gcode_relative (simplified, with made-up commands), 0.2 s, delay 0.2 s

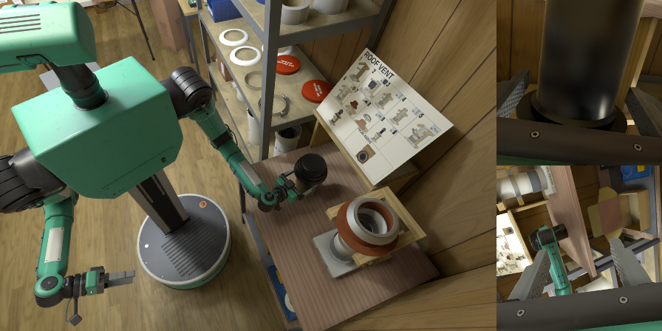R 286 -219 922, 38 81 -44, -22 -38 -90, 68. L 387 530 844, 8 98 -15, -100 8 -1, 110. Base. Camera 665 -17 1813, -43 35 -83, 65 76 -1

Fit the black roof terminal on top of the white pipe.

T2 G91 G1 X0.8 Y10.9 Z-1.0
